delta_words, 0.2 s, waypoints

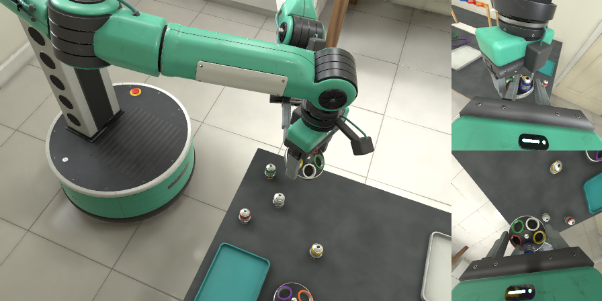R 152 639 460, -2 100 2, -71 0 -70, 80. L 134 608 486, -7 40 -91, -100 0 7, 32. Camera 1548, 0 80 60, 100 0 0

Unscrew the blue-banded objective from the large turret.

R up 1 close 10 L left 1 near 2 tipaway 0
